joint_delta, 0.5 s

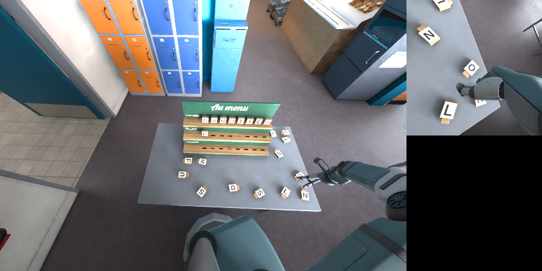R joints -22 50 91 39 17, 525 210 76, -60 -5 -80, 79 6 -60, 0, tips 54 46 116, 21 42 64, 4 53 124. Torso joints 710. Base. Head 70 58. Camera -36 238 828, 18 50 -84, 94 -34 0

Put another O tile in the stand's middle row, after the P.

R500522498480500500t500499500i500500500m500501500 E500500
